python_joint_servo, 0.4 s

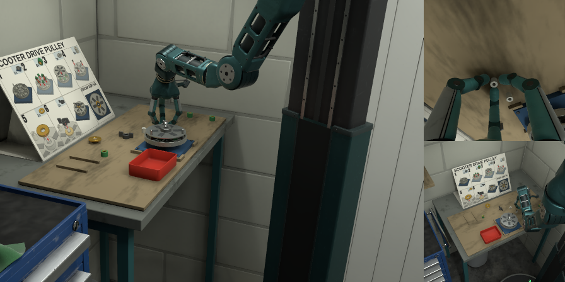R joints 86 21 73 -24 -62 -142, 74 -481 29, 0 0 -100, 49 87 0, 20, tips 0 -19 152, 16 9 151, -15 9 151. Torso joints 845. Base. Camera 1057 730 594, -66 -66 -37, -72 69 6
arm.servo_j([1.504, 0.375, 1.272, -0.411, -1.076, -2.471])
arm.gripper.move(0.020)
arm.move_thumb(0.000, -0.019, 0.152)
arm.move_index(0.016, 0.009, 0.151)
arm.move_middle(-0.015, 0.009, 0.151)
torso.move(0.845)
base.move(0.000, 0.000, 0.000)

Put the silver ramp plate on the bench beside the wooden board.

arm.servo_j([1.504, 0.375, 1.288, -0.408, -1.089, -2.478])
arm.gripper.move(0.026)
arm.move_thumb(0.000, -0.022, 0.152)
arm.move_index(0.018, 0.011, 0.152)
arm.move_middle(-0.018, 0.010, 0.152)
